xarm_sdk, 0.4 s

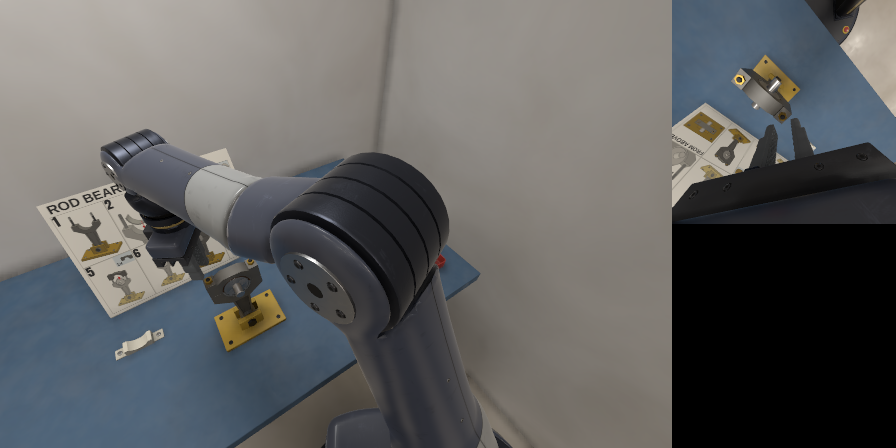R 337 422 251, -1 -1 -100, -100 -9 1, 22. Base. Head 2 45. Camera 22 158 692, 70 3 -71, 4 -100 0
arm.set_servo_cartesian([336.9, 422.2, 250.8, 179.5, -0.4, -84.7])
arm.set_gripper_position(172)
base.move(0.0, 0.0, 0.0)
head.move(2.4, 45.3)

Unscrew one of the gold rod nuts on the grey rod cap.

arm.set_servo_cartesian([339.5, 418.8, 222.1, 179.4, -0.4, -84.7])
base.move(0.0, 0.1, 0.0)
